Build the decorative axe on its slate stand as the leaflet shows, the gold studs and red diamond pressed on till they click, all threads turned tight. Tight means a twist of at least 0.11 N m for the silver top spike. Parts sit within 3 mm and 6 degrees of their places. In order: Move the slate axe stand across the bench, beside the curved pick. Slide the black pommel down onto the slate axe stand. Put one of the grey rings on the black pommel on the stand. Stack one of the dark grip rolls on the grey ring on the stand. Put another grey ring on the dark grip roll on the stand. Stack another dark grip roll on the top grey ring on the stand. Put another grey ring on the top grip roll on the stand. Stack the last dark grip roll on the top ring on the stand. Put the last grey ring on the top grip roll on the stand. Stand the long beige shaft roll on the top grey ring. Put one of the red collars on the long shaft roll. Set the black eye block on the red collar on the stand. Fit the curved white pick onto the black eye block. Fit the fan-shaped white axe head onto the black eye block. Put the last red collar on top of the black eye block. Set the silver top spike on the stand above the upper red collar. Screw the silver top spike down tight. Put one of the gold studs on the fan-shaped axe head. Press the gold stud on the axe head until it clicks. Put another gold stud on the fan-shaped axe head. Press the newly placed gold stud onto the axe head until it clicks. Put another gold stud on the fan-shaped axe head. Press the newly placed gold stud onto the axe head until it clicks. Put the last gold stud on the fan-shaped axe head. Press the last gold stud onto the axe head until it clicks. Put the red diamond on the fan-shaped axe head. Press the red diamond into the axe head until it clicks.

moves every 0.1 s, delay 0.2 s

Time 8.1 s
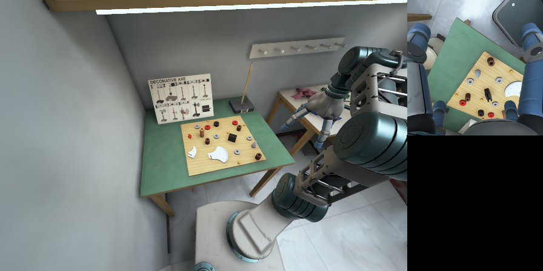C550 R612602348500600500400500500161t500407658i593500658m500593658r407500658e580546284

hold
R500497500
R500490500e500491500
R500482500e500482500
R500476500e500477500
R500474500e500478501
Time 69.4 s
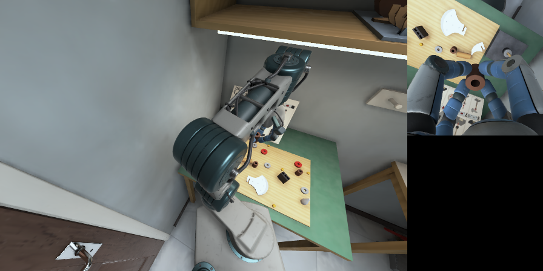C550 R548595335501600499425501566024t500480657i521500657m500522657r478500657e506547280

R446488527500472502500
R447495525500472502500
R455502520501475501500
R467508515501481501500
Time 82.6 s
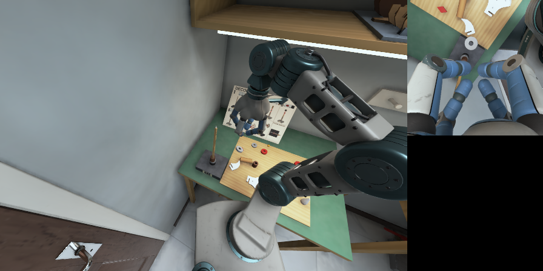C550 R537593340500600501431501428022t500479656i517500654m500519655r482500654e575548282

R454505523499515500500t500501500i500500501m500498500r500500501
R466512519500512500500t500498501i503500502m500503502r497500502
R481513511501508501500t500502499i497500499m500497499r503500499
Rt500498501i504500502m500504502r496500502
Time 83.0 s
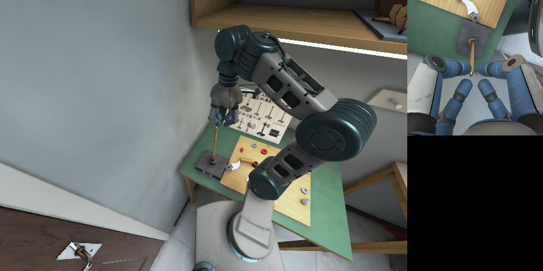C550 R519593349501600499417500444022t500479656i519500656m500519655r481500656e563546295

hold
R500500500
R502500501500500500500t500490501i511500501m500511501r489500501
R508498504t500479500i522500500m500522500r478500500
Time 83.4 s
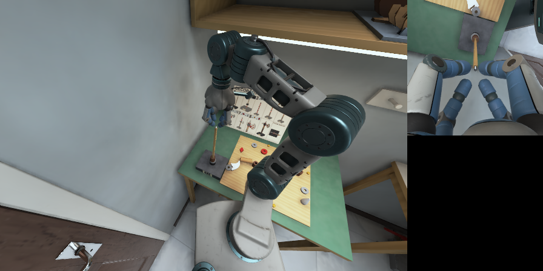C550 R517595350500600500416500446027t500477657i522500657m500522657r477500657e562546296

R517496508t500475500i525500500m500525500r475500500
R526498512500501500500t500482500i519500500
R534504511500503500500
R540512505499506499500
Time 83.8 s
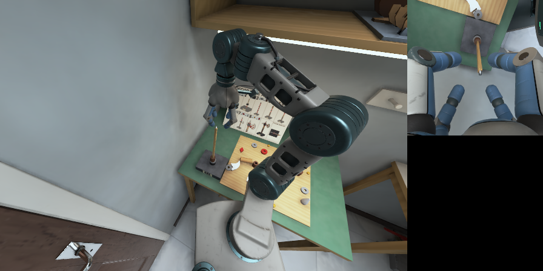C550 R523594353500600500415500447074t500453657i545500658m500545657r455500658e563546296

R543520496498509499500
R543529488497514498500
R541536482497518498500e521501477
R537542478496520499500e518501478
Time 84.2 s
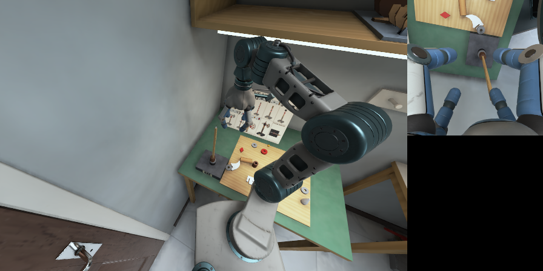C550 R541602352501600497409500458080t500451657i549500658m500549657r451500658e569546289

R532545477495522500500
R523547476494524502500
R515548476493525503500
R507546475492527504500
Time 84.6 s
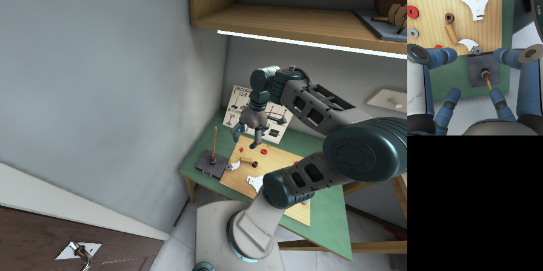C550 R554621343499599490401498489080t500451657i549500658m500549657r451500658e575547281

R499543476490528505500
R491538479489529507500e501498513
R486534483489530508500e502498518
R483530489488531509500e502499525
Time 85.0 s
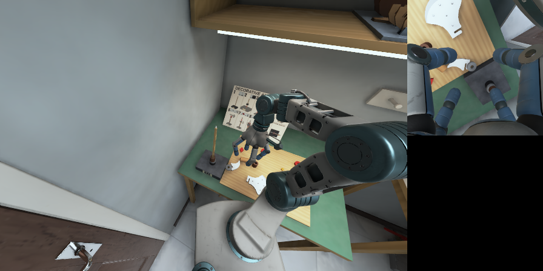C550 R554639332486597479405492530080t500451657i549500658m500549657r451500658e575546283

R481528497487530509500e505502533
R482527508487530509500e507505543
R484526517487529509500
R487526526488528508500
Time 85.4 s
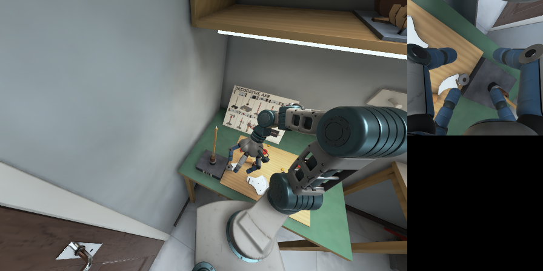C550 R545651330463589473428491569080t500451657i549500658m500549657r451500658e577547297

R490526530489524507500
R494521527492518505500
R497515520495512503500
R498508511498506502500
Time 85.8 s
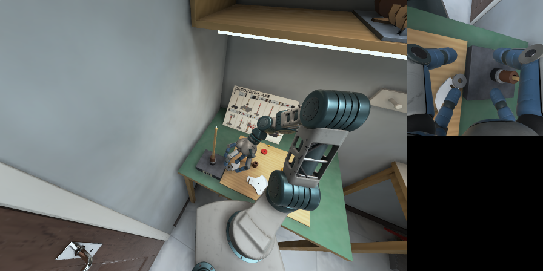C550 R540661341446580475457499590080t500451657i549500658m500549657r451500658e580553317

hold
hold
hold
R496505498
